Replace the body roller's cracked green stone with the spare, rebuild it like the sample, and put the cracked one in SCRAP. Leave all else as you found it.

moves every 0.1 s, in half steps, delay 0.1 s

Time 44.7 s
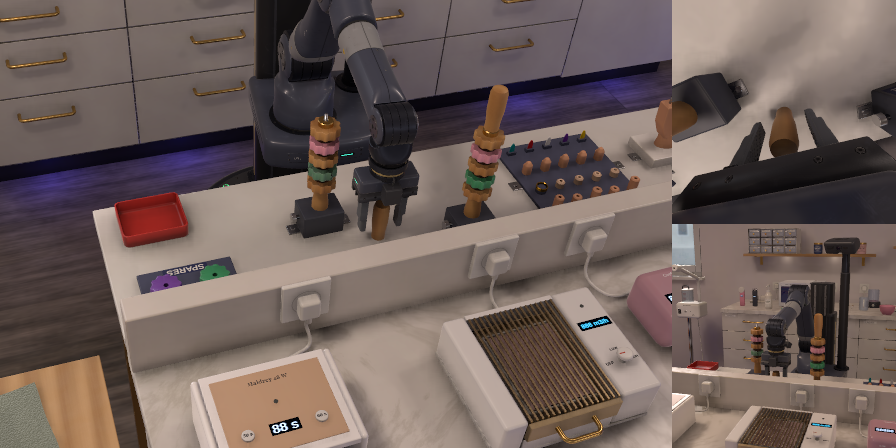C542 R541775552500600499596500528060e517694631

R496470534475498491500
R497462544469498490500
R497458550467498490500
R497454554465498490500
R495454554465496488500
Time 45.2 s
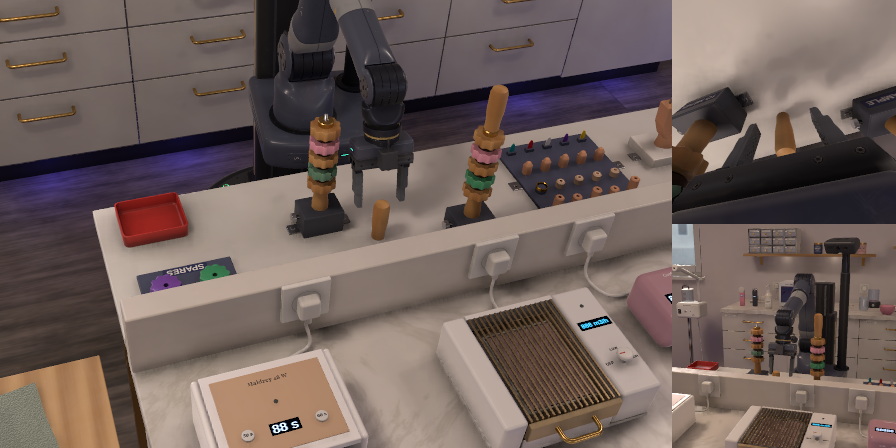C542 R541767562508597476595500530074e512682652

R495452552465496488500
R491450549467498490500
R480446541471500492500
R468440532475504491500
R453434517482510493500
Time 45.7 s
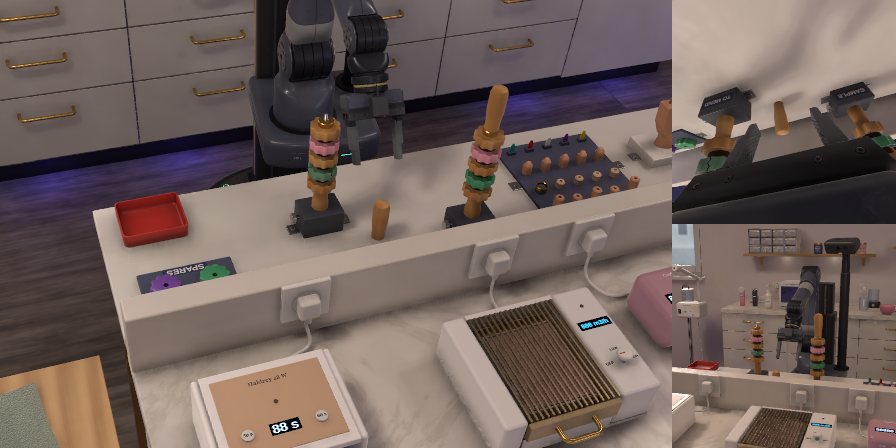C542 R538754575517583447595500532074e503676681

R440428504488516497500
R429428492494520498500
R423428485498520500500
R427434482500518500500
R435440482500518500500
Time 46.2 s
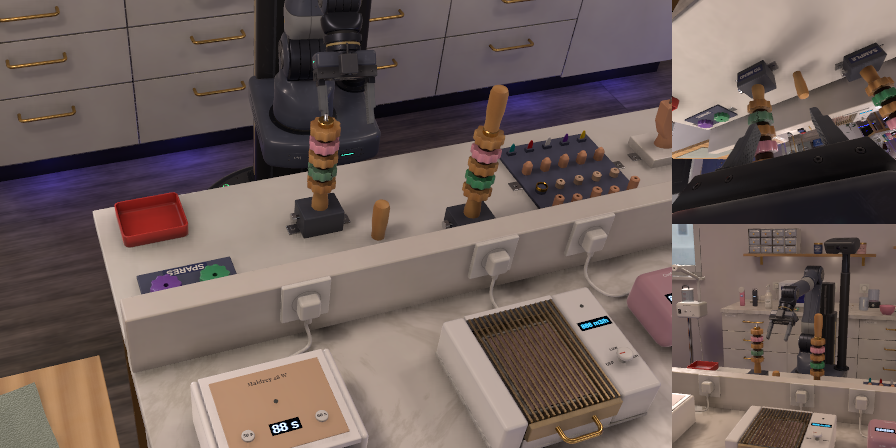C542 R521735576512576437598500518074e500676695

R451456479500514500500
R468472476500510502500
R486486473
R494496474
R499498484500500500500
